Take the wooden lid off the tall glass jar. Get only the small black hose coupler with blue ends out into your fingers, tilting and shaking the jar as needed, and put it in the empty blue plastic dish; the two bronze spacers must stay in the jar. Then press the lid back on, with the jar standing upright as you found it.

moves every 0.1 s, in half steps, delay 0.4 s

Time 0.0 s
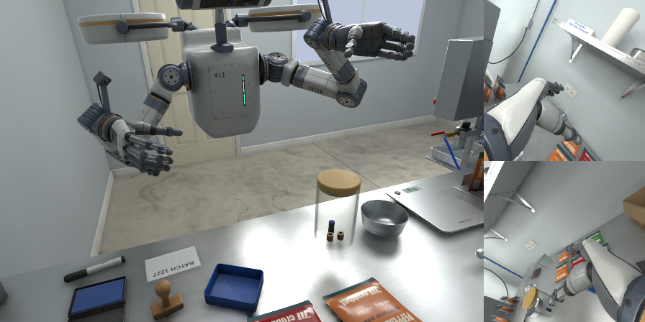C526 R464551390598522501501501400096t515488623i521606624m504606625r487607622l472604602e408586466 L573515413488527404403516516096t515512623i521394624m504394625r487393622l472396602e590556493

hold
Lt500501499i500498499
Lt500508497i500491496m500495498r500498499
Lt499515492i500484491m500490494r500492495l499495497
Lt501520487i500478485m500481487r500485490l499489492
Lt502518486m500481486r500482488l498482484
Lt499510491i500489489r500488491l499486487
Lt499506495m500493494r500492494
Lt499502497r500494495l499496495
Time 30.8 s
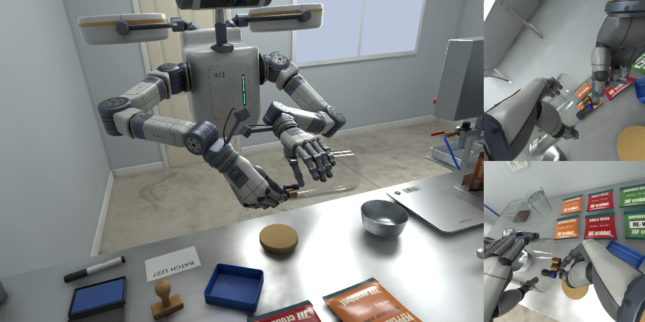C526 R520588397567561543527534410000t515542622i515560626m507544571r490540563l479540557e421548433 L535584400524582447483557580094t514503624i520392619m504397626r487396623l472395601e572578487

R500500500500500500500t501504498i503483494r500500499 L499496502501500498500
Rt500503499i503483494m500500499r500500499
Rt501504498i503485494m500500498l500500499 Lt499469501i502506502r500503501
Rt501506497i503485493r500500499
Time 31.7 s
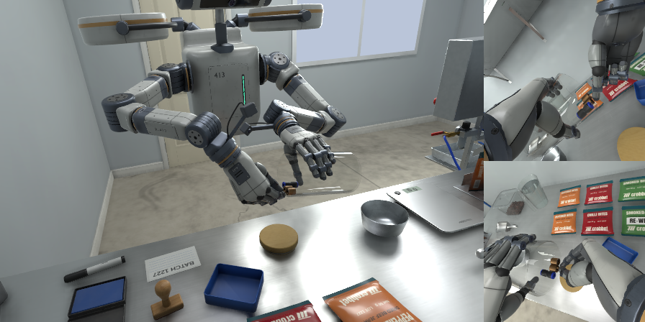C526 R519587396561563548524543413000t517547620i516557625m507544568r490541561l478540555e425545431 L535583401523582447482557580094t517503624i520392619m504398626r487397623l472395601e572578487

R514472508511496506500t502515494i505475491m500500498r499501499l500501499
R511478506504498501500t504529485i508460481m500500497r500500497l500500497
Rt504531482i509455476m500500497r500500497l501500498
Rt503519489m500500497r500500497l501501498
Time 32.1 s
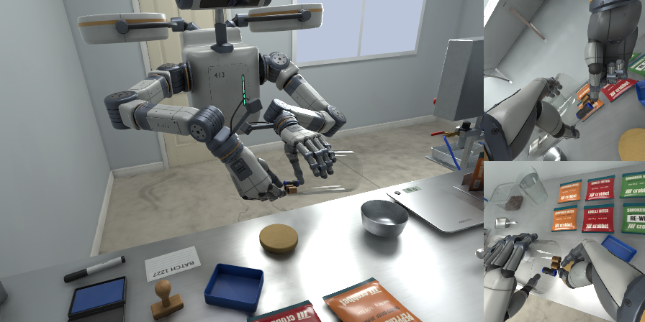C526 R520584398557563554523550417000t515540622i515566626m507544572r491540563l479539558e429543430 L536582400523581446482558580094t515503625i520391619m503397626r487397623l472395601e572578487

Rt501509495i507465482m500500497r500500497l501501498
Rt500501499i505473488m500500497l500500498
Rt499494502i503481493m500500497r500501497l500500498 Lt500469501i504506503
Rt499487505i502489498m500500497r500501497l500500498
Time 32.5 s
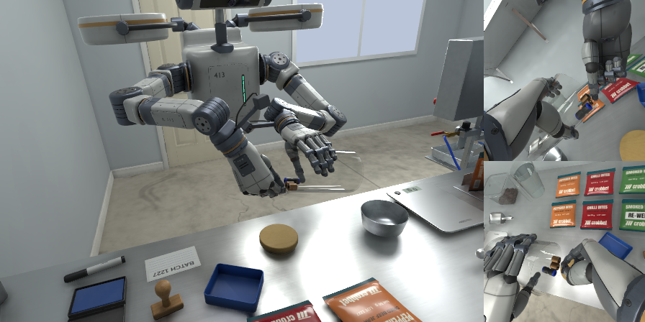C526 R520582398553563556520555419000t517557615i515563626m507544569r490540561l479539556e432541429 L536581401522581446482558579094t513503624i519391619m504397626r487397623l472395601e573578487

Rt498482507i501496500m500500497l500501498
Rt499490504i502490498m500501498r499501499
Rt501511495i505472489m499500501r499501501l500501501
R508488503501498496500t504528485i509459479l500500501
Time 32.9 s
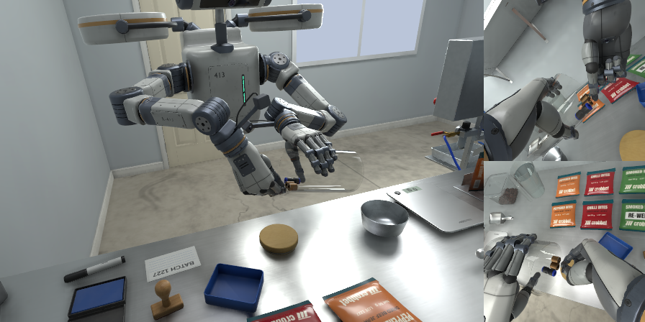C526 R520582398553563556520555419000t517555616i515563626m507544566r490540558l479540553e432541429 L536581401522581446482558579094t513503624i519391619m504397626r487397623l472395601e573578487

R508492503t504528484i509457477m500500501r500501500l500501500
R509494504t502516491i508462479m500501499r500501499
R506498505t501508495i507468484m500501497r500501498l500501498
R505504504t500501499i504475490r500501498
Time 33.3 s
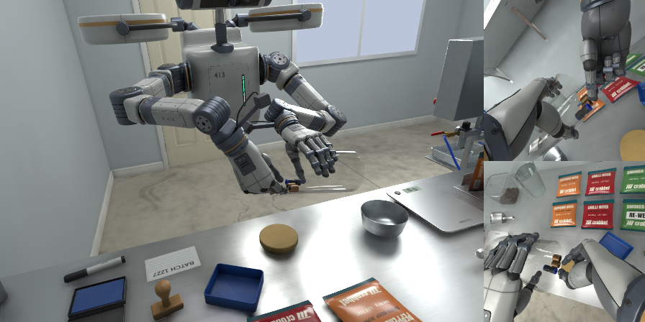C526 R520582398553563557521555419000t516544621i514568627m507545563r490542557l478541552e432541429 L536582400523581446481558579095t513503624i520390619m503397626r487397623l472395601e572578487

R500508503t499494502i503484495m500501497r500501498l500501498
R499506502t498486505i499493499m500501497r500501498l500501498
R502500501t497484506i492501501m500501499 Lt503469501i502507502m500522500
R493504500500498497500i497501501m500499503r500500502l501499501
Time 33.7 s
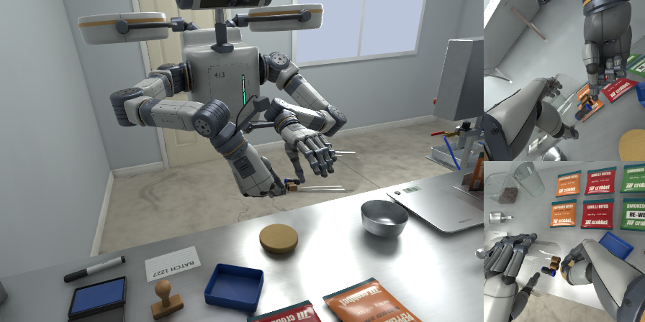C526 R520584398553563557521556420000t517557616i515562625m506545563r490543556l478542552e432542429 L536582401522581446482558580095t513504624i520390619m504397626r487397623l472395601e573578487

R485502496t500503499i501489496m500498506r500498504l501498504
R484496495t503522490i505474487l501498504
R488486496t505532483i507468480m500500502r500499501l501499502
R494476498t504526485i506475484m500501498r500501499l500500499
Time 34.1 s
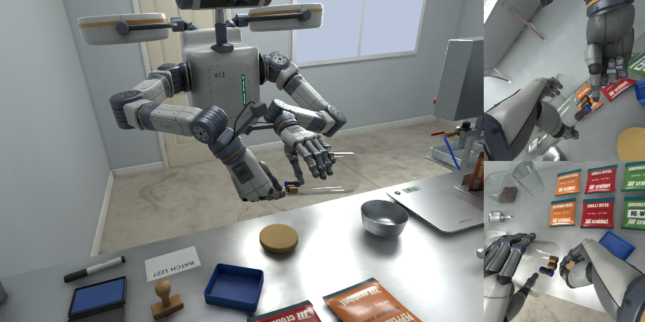C526 R519586397554562557522555420000t516542621i517560626m506546560r490544554l478543549e431544429 L535583401523582447482557580094t515504624i521391619m504398627r487397623l472395601e572578487

R496476499t502518491i504483491m500500497r500501497l500501498
R497482500t502508495i503490496m500500497
Rt501499499i501498500m500501497r500501498l500501498
R500496500t500491502i500506503m500501497r500501498l500501498
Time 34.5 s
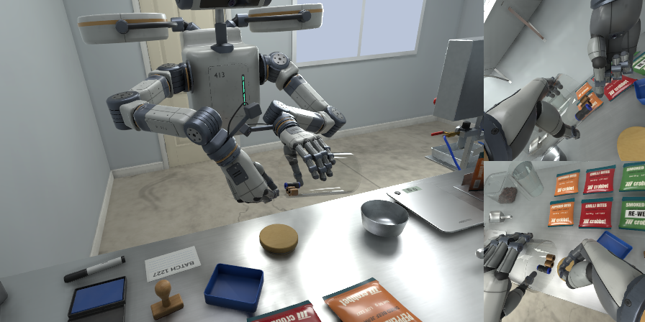C526 R516585397554562558523555420000t516545620i517553623m506544565r490542558l478541553e429543430 L535584401523582447482557580094t516504624i521391619m504398627r487397623l472395601e572578487

Rt499491502i498507503m500501500r499501500l501500500
Rt500496501i500502501m500499504r500499503l501499502
Rt502514494i503485493m500499506r500498504l501498504 Lt497469500r501504501
Rt504529486i506471483m500499504r500499503l501499502
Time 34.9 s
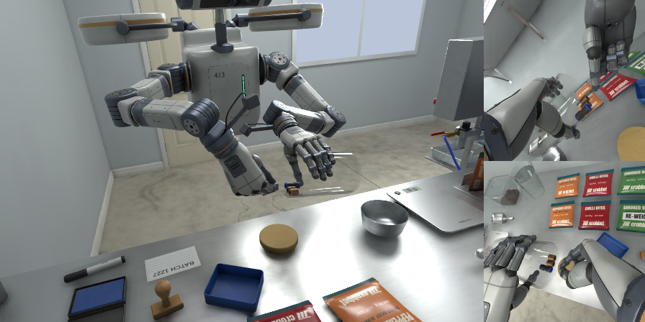C526 R516581396554562558523555420000t516546619i518555624m506545562r490543555l478542551e429542430 L535584401524582447482557580094t516504624i521391619m504398627r487397623l472395601e572578487

Rt505530484i506471481m500500501r499500500
Rt503519491i503481489m500500497r500501497l500501498
Rt503509496i503488495
Rt502500499i502496499m500500497
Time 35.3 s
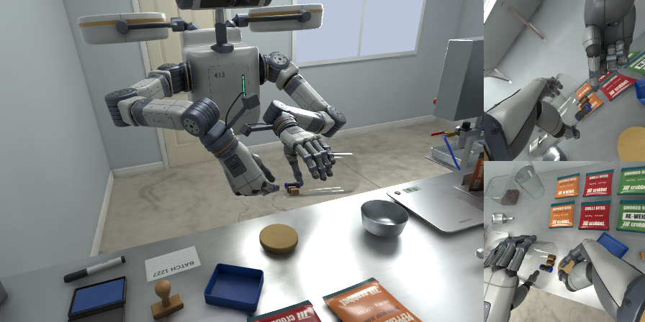C526 R516581396554562558523555420000t516541620i518556625m507545564r490542557l478541552e429542430 L535584401524582447482557580094t516504624i521391619m504398627r487397623l472395601e572578487

Rt502492502i501504503m500501497r500501498l500501498
Rt500488503i498508504m500501498l500501499
Rt500490503m500500502r500500501l500500501
Rt501508497i501489495m500499505r500499504l501498503
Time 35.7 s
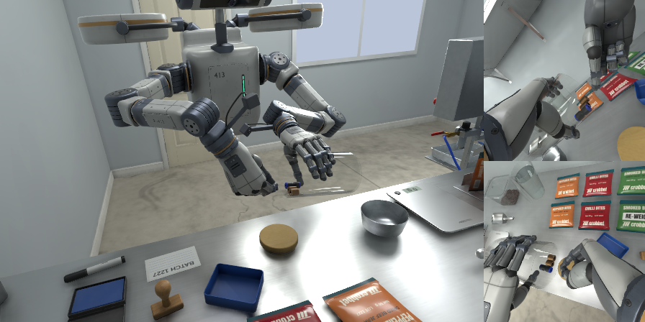C526 R516581396554562558523555420000t514548618i517555623m507545563r490543556l478542551e429542430 L535584401523582447482557580094t516503624i521392619m504398627r487397623l472395601e572578487

Rt504526488i506472484
Rt505533483i507467479m500500501r500500501l501499501
Rt504523488i506479487m500501498r499501498l500501499
Rt503513493i504486493m500500497l500501498
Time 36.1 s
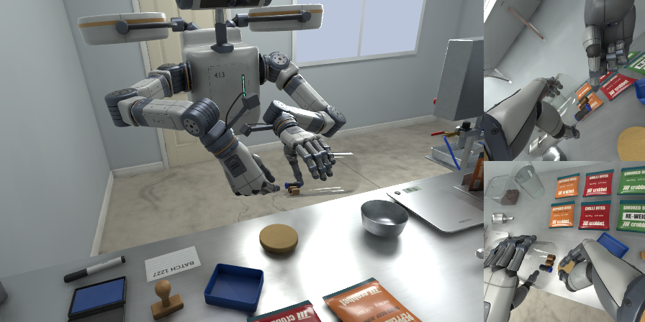C526 R516581396554562558523555420001t515538621i517562627m507545561r490543555l478543550e429542430 L535584401524582447482557580094t516503624i521392619m504398627r487397623l472395601e572578487

Rt503504498i503493498m500500497r500501498
Rt501495501i500500501m500501497r500501498l500501498 Lt496469500i501506502r501505501
Rt500486505i494510505m500501497r500501498
Rm500500501r499500500l500500501
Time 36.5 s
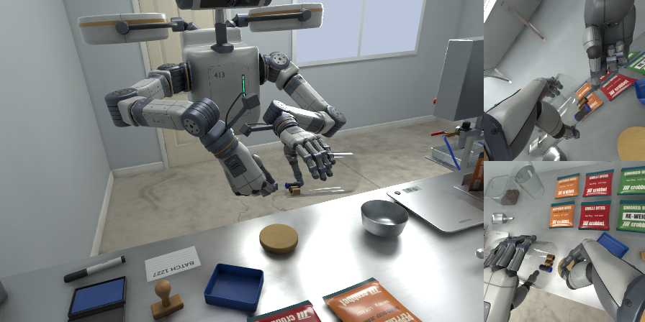C526 R516581396554562558523555420000t514548618i517554623m507545565r490543557l478541552e429542430 L535584401524582447482557580094t516503624i521392619m504398627r487397623l472395601e572578487

Rt501498501i499499499m500499504r500499503l501499503
Rt502518493i503478489m500498505r500498504
R502500501t500496502i499499500m500498512r500497510l501497509
R506498502499500502500r500498509
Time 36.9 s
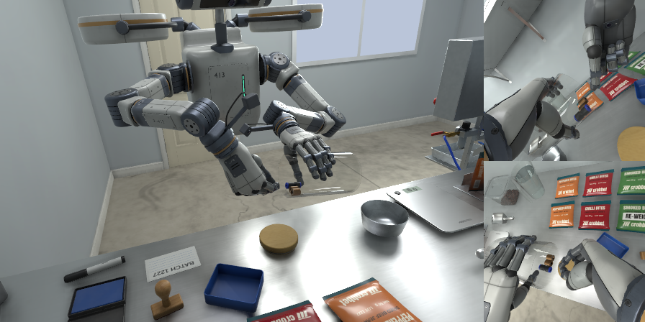C526 R516581396554562558523555420000t514544619i519556625m507546561r490544555l478542550e429542430 L535584401524582447482557580094t515504624i521392619m504398627r487397623l472395601e572578487

R511496506499502504500t499490504
R517494508499504504500t500496502i497502500
R520494510499502504500t500500501i499499500
R520494510498502506500t500502500e514486498
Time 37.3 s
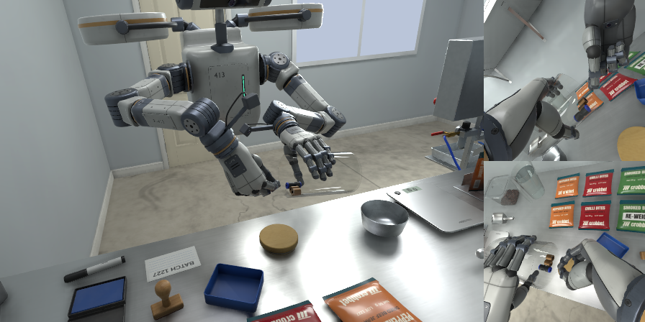C526 R516581396554562557523555420000t515542621i522554625m507543570r490541562l479540556e429542430 L535584401524582447482557580094t515504624i521392619m504398627r487397623l472395601e572578487

R520494507498502506500t500501500i500495499e514480498
R520494507499502504500t502515495i503481492m500500498r500500498l500501498e517484498
R517494508499504504500t500500501i500499499m500501500r500499500l501500500e514490498
R515494506t501503499i501496498m500500499r500500499l500500499e514494498
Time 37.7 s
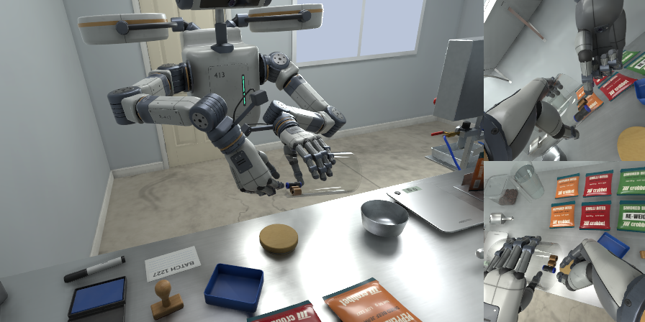C526 R519580398553564556520555419002t515534624i516559627m507543574r490541566l479539560e431540429 L535584401524582447482557580094t515504624i521392619m504398627r487397623l472395601e572578487

R509498504499502502500t500497500i499502500m500500497r500500497l501500497
R504498501t501506497i501493497r500500497l500500497
Rt501514495i502485494m500500497r500500497
Rt503523490i505477488m500500497r500500497l501501498
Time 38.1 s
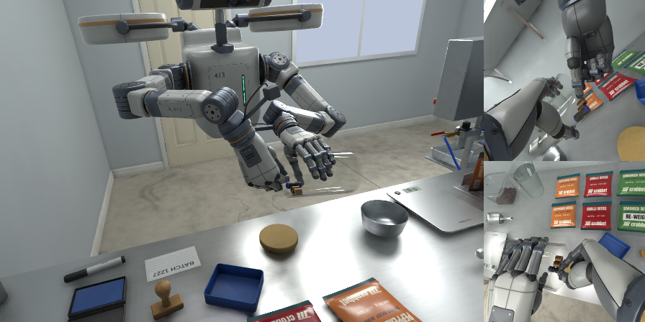C526 R523579399551566554516555418000t515539623i517551624m507543573r490540565l478539559e435537428 L536584400524582447482557580094t514504624i521392619m504398627r487397623l472395601e572578487

Rt502517493i503483492m500500497l501501498
R503502502t502508497i502492496m500500497r500500497l501501498 Li500506502m501522499
R508506503t501499500i500501500m500500497r500501497l500500498
R512510504t500495501i499504501m500500497l500500498
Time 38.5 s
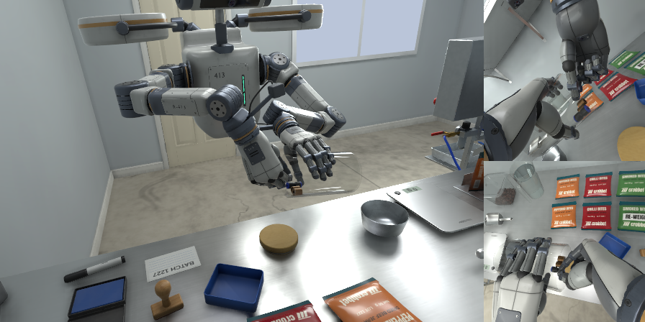C526 R525579400551567554515555418000t515540622i517550624m507543570r490540563l479539556e436537428 L535584401523582447482557580094t514504624i521392619m504398627r487397623l472395601e572578487

R512512504m500501498l500501498
R508514503m500501500r500501500l500501500
R501514506t501507497i501493497m500500502r500501501l500500501
R497512508t502519492i503482491
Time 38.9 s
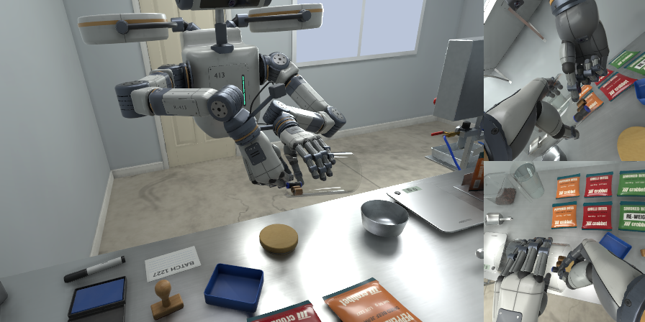C526 R525580400551567554515555418000t515540622i518550624m507543567r490540559l479540554e437537428 L535584401523582447482557580094t515504624i521392619m504398626r487397623l472395601e572578487

R496510505t504529486i506473484m500500499r500501500l501500500
R498508503i505476485m500500497r500501498l500501498
Rt503517492i503484491
R499502502499498502500t503508496i502493496m500500497r499501497l500501498 Lt498468501i500506502
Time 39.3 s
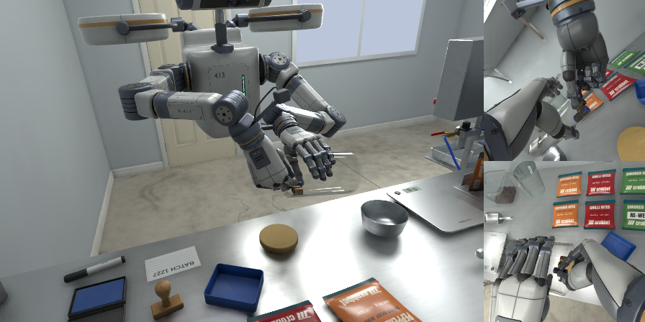C526 R527582401551567554515555418000t515537623i517552624m507544566r490542558l478541553e438538428 L535584401523582447482557580094t515504624i521392619m504398626r487397623l472395601e572578487

Rt503499499i501501500m500500497l500501498
Rt502493502i500507503r500501498
R499502502t501494501i499507503m500501501r500500501l501500500
R498504503t500496501m500500503r500499502l501499502
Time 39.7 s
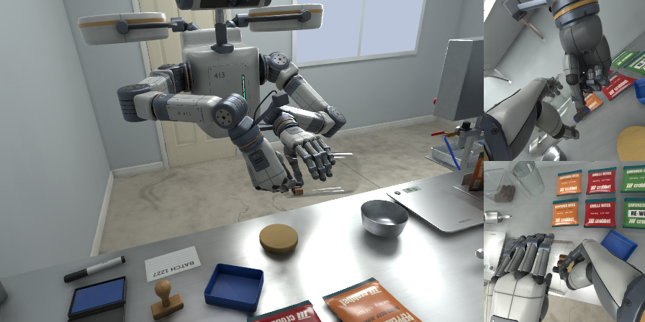C526 R527584402552567554515555418000t513541621i517549623m507544564r490543557l478541552e437539428 L535584401523582447483557580094t514504624i521392619m504398626r488397623l472395601e572578487

R498506503t501511496i501493497m500500505r500498504l501498503
Rt503526489i504479488r500499502
Rt505533483i506472481m500500501r500501500
Rt504524488i504480487m500500497r500501497l500501498
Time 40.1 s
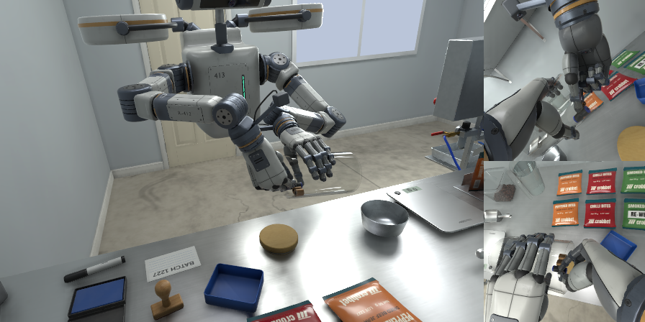C526 R527584402551567554515554417000t515536622i518551624m507544562r490543556l478542550e437539428 L536584401524582447483557580094t514504624i521392619m504398626r488397623l472395601e572578487

Rt504515493i503488493
Rt504506497i502497498r500501498
Rt504503499i501499500m500500497r500501498l500501498
R499502502498500506500t505518492i504485492m500501499l500501499 L502498501498500506500
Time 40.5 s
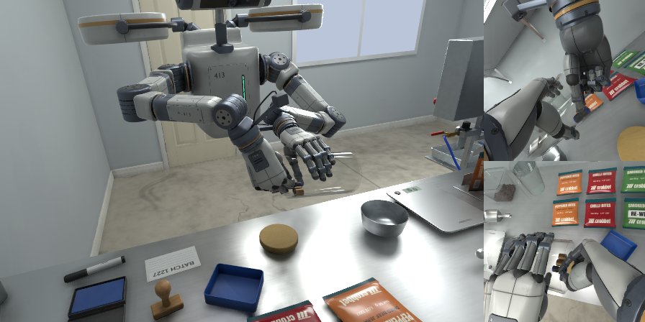C526 R527584402551567554515554417000t513540621i518547622m507544566r490542559l479540553e437539428 L535584401524582447483557580094t514504624i521393620m504398626r488397623l472395601e572578487

R500500500498500513500t506529485i505474483r499500500 L502500501496500515500
R502500501496500515500t506530485l500500501 L502500501496500515500
Lt499468501i499505502r501504501
Ri506473483 L499496502499500502500
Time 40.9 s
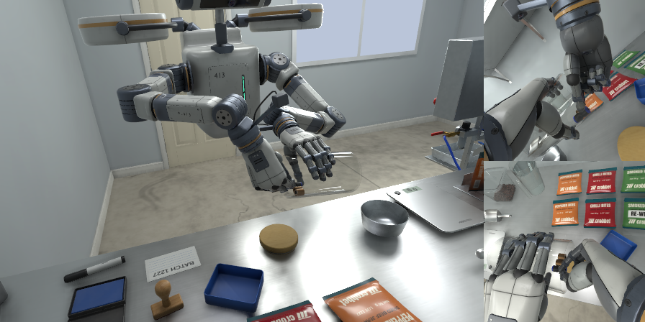C526 R527584402551567554515554417000t513539620i519548622m507544563r490543556l478542551e437539428 L536584401524582447483557580094t514504624i521393620m504398626r488397623l472395601e572578487

Rt509526487i506473484
Rt509520490i504481489 L499496502
Rt505487508i496523510m499499509r501498507l501497506
R500500500499500502500t505489507i496522509 L499496502
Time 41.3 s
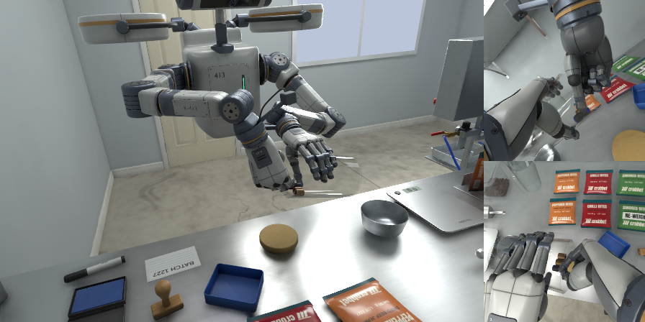C526 R527584402545572552511554416000t510543620i518546621m507545562r489543556l478542551e440537428 L536585400517582445478557579094t514504624i521392620m504398626r488397623l472395601e572579489

R500500500497500510500t505489507l501498505 L499500502497500510500
R500500503493500522500t506489505m500500505 L502504501493500522500
R503498502492500527500t506488504i498515505r500500502l500500502 L502506501491500528500
R503498502494500525500t506488504m500500503 L502504501492500527500
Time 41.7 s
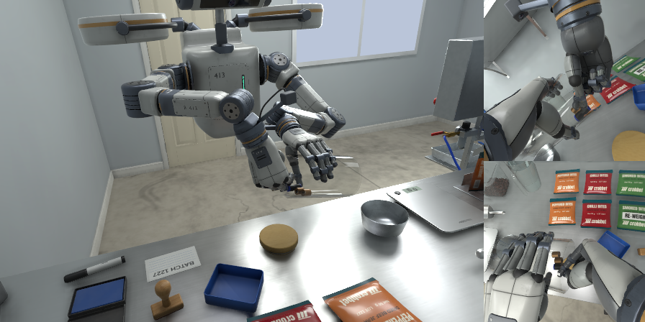C526 R527584402545572552511554416000t510549618i520536618m507545564r490542557l478541552e440537428 L535585400517582445478557579094t515504624i521392620m504398626r488397623l472395601e572580489

R502498501495500516500i499513505r500500502 L499502502495500516500
R500498500l501500502
R497500500502500491500t505491503r500499501 L499496502504500491500
R497502500506500479500t503496501r500499501 L499492502508500479500
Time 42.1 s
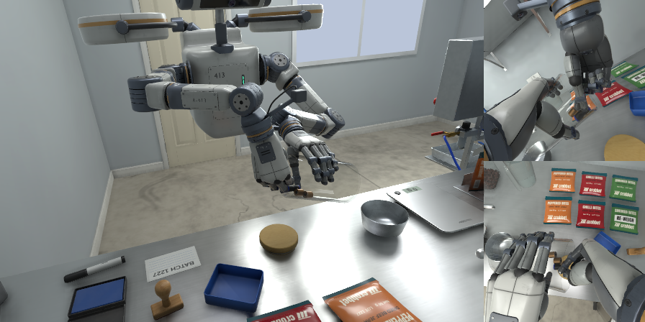C526 R526584402535580549504551414000t508548621i518544621m506544573r490541563l478539557e445533428 L535586400505581442470557576094t515504624i521392620m504398626r488397623l472395601e573582493

R497504500508500473500t501499500 L499488502510500470500
R498502499509500472500 L499488502510500467500
R498502499508500473500 L499488502507500470500
R500500500506500479500 L497492500507500478500
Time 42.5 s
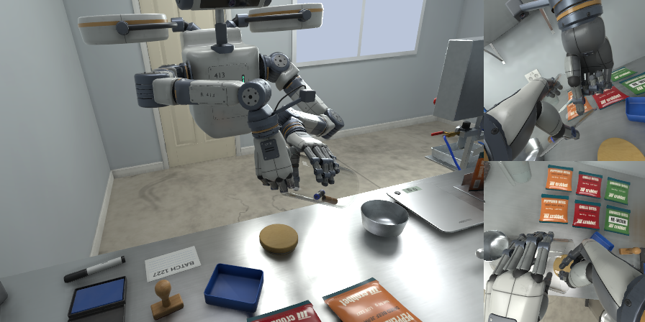C526 R526584402533581549502551414000t513537624i517557626m506544574r490541565l479539560e445534428 L535586400503581441468556576094t515504624i520392620m504398626r488397623l472395601e573582493

R502488497504500488500t501501500i499499499 L497496500505500486500e501488486
R506476492 L500496500502500494500
R506480492
hold
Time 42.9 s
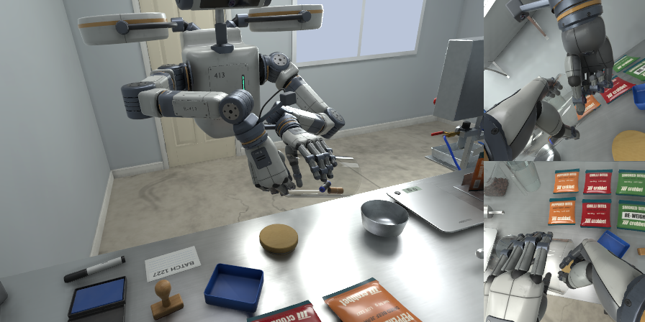C526 R526585402547571553512554417000t514537624i517557626m506544574r490540566l479539560e439538428 L535584401519582446479557579094t515504624i520392620m504398626r488397623l472395601e572580489

hold
hold
R497502500496502492500t501489500i499511500
R496504499490504483500
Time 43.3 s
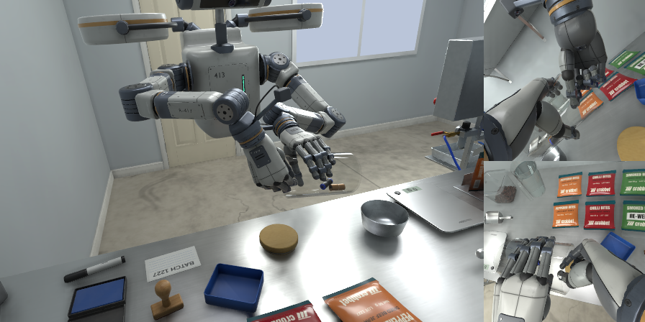C526 R527581400550567554515555418000t515538624i516556625m506544574r490540566l479539560e439539428 L535584401523582447482557580094t515504624i520392620m504398626r488397623l472395601e572578487

R492506497486508475500e450516507
R492508497484508471500e444516511
R491508498483508470500e448526513 Li501506502m501521500r500504501
R493508500483508470500e454532515
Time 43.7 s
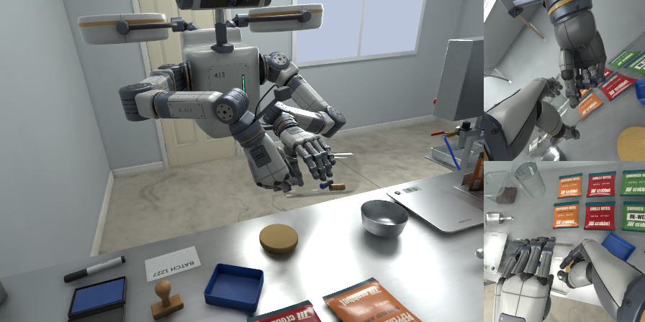C526 R527581400552567553516553417000t515537624i516557625m506544575r490540566l479539560e437539428 L536584401523582447482557580094t515504624i520392620m504398626r488397623l472395601e572578487

R494506501486506475500e465524514 L499496502500500497500
R496504499490504480500
hold
R499500502498502496500 L500498500
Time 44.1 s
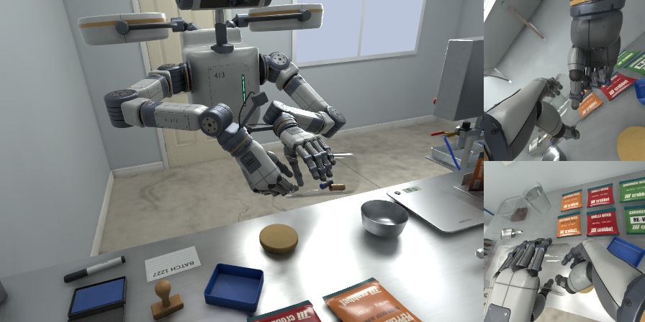C526 R526583399568560542520539410013t516527624i516566625m506544575r490540566l479539560e426543430 L536584401523582447482557580094t515504624i520392620m504398626r488397623l472395601e572579487

R499500502
hold
hold
hold
